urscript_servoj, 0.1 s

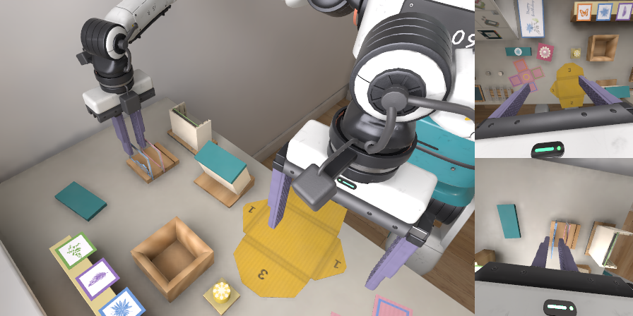R joints 26 87 -34 100 -94 82 -71, 373 -511 92, 0 0 -100, -99 13 0, 24. L joints 101 5 -85 82 100 -97 77, 439 -36 253, 0 0 -100, 0 -100 0, 128. Torso joints 327. Base. Camera 679 -8 638, -56 -39 -73, -59 80 3
servoj([0.4466, 1.5150, -0.5955, 1.7376, -1.6454, 1.4318, -1.2394]) # right
rq_move(208) # right
servoj([1.7573, 0.0932, -1.4869, 1.4240, 1.7412, -1.6960, 1.3515]) # left
rq_move(0) # left
set_torso([0.327])
set_base([0.000, 0.000, 0.0000])

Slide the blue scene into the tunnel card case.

servoj([0.4462, 1.5131, -0.5958, 1.7363, -1.6476, 1.4304, -1.2391]) # right
rq_move(255) # right
set_base([0.000, 0.000, -0.0001])
